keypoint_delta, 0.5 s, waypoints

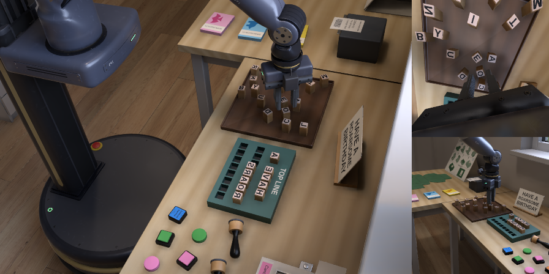R 116 810 880, 1 100 1, 99 -1 15, 28. Base. Camera 869, -7 72 69, 99 10 0

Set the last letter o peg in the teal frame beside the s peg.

R500522499 B500500500
